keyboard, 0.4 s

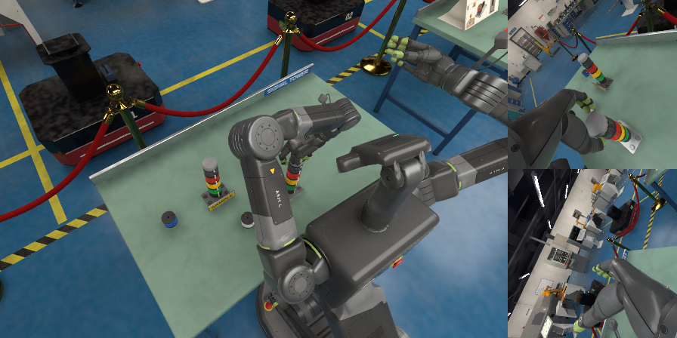R 360 408 646, -93 -7 36, 33 27 91, 96, tips 15 -12 123, 21 106 124, 4 106 125, -13 107 122, -28 104 102. L 148 748 549, 0 100 0, 98 0 21, 57, tips 15 -10 125, 24 -83 125, 6 -83 125, -10 -40 66, -21 -39 60. Base. Camera 970, 1 83 56, 100 -1 0

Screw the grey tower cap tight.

L> s1 e2 x16 thumb 0 -9 -1 index 0 7 0 middle 0 7 0
